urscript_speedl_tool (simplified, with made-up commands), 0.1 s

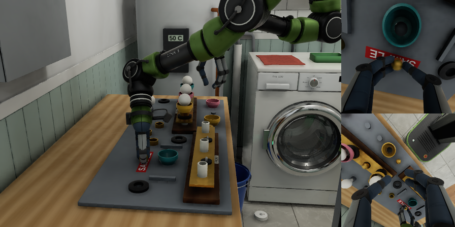R 134 281 1126, 0 100 0, 70 0 -71, 28, tips 0 -23 145, 12 22 147, -12 22 146. L -84 435 881, 0 100 0, 8 0 -100, 15, tips 0 16 145, 12 -16 146, -12 -16 146. Base. Camera 470, 0 33 94, 100 1 0

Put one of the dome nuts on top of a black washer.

right: speedl(in_tool([0.000, 0.000, 0.000, 0.00, 0.00, 0.00]), a=5)
right: rq_move(198)
right: set_thumb([0.000, 0.000, 0.000])
right: set_index([0.000, 0.000, 0.000])
right: set_middle([0.000, 0.000, 0.000])
left: speedl(in_tool([0.000, 0.000, 0.000, 0.00, 0.00, 0.00]), a=5)
left: rq_move(254)
left: set_thumb([0.000, 0.000, 0.000])
left: set_index([0.000, 0.000, 0.000])
left: set_middle([0.000, 0.000, 0.000])
set_base([0.000, 0.000, 0.00])
